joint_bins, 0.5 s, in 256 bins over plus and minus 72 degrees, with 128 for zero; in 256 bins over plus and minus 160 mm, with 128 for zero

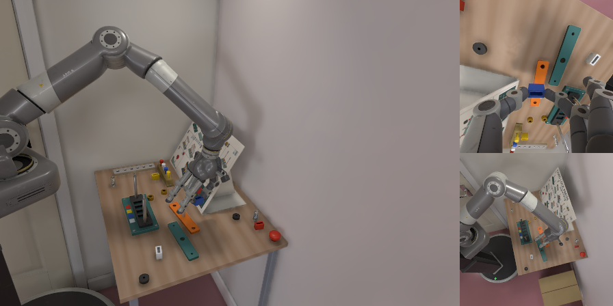R joints 9 54 -49 93 23 77 100, 475 -362 906, -9 15 -99, -96 25 12, 27, tips 0 -27 176, 30 97 175, 0 24 178, -30 104 173. Torso joints 789. Base. Camera -228 -884 1543, 77 45 -46, 54 -84 9

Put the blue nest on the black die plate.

97 109 113 168 135 114 148 21 128 128 128 128 128 128 128 128 128 128 125 130 128 128 128 128
